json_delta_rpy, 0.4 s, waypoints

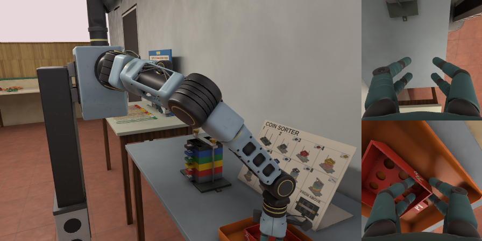R 395 -522 30, 2 3 -100, -73 -69 -3, 26, tips 19 -21 131, 19 21 131, -19 21 131, -19 -21 131. L 389 267 291, 0 0 -100, -100 10 0, 40, tips 19 28 131, 19 -28 132, -19 -28 131, -19 28 131. Base. Camera -63 -978 567, 38 89 -25, 92 -40 -2

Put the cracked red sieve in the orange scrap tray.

{"right": {"position": {"x": -2.8, "y": 0.0, "z": 51.5}, "thumb": {"thumb_x": -0.1, "thumb_y": 1.1, "thumb_z": -0.9}, "index": {"index_x": 0.0, "index_y": -0.5, "index_z": 0.2}, "middle": {"middle_x": 0.0, "middle_y": -0.3, "middle_z": 0.2}, "ring": {"ring_x": 0.0, "ring_y": 0.3, "ring_z": 0.2}}, "left": {"position": {"x": -0.3, "y": 0.4, "z": 0.0}, "rotation": {"roll": 0.2, "pitch": -0.1, "yaw": 0.2}, "thumb": {"thumb_x": -0.3, "thumb_y": 0.5, "thumb_z": 0.0}, "index": {"index_x": 0.0, "index_y": -0.4, "index_z": -0.2}, "middle": {"middle_x": 0.0, "middle_y": 0.8, "middle_z": -0.3}, "ring": {"ring_x": 0.0, "ring_y": 0.1, "ring_z": -0.2}}, "base": {"forward": 0.1, "left": 0.2, "turn_left": 0.1}}
